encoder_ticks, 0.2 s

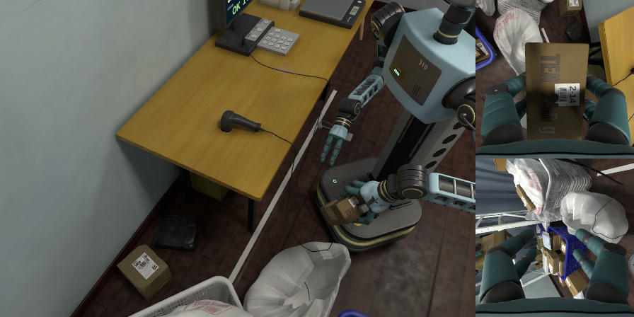R joints -31 10 -30 122 -164 33 -27, 347 23 702, 61 61 -50, -35 -35 -87, 60, tips 19 -38 131, 19 38 131, -19 39 131, -19 -38 131. L joints -4 78 4 123 -95 71 -38, 442 306 860, 33 -30 -89, 29 -87 40, 60, tips 19 40 131, 19 -36 131, -19 -37 131, -19 39 131. Torso joints 596. Camera 910 700 1767, -17 -58 -79, -96 29 -1
1696,2167,1709,3437,184,2422,1740,60,19,-38,131,19,38,131,-19,39,131,-19,-38,131,2002,2932,2099,3445,968,2851,1613,60,19,40,131,19,-36,131,-19,-37,131,-19,39,131,596

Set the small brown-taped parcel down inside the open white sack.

1689,2159,1706,3420,184,2405,1728,60,19,-38,131,19,38,131,-19,39,131,-19,-38,131,2160,2948,1954,3471,864,2936,1675,45,19,32,130,19,-20,129,-19,-20,129,-19,24,129,597
